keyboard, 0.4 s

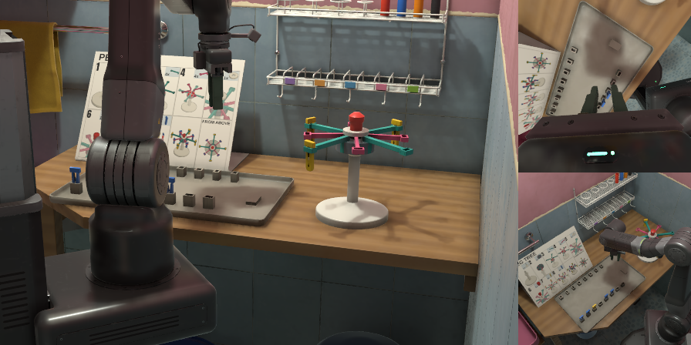R -91 384 1658, 1 100 -2, 29 -3 -96, 24. Base. Camera 609, 0 31 95, 100 -1 0

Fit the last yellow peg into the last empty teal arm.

> a105 f25 s3 i1 e15
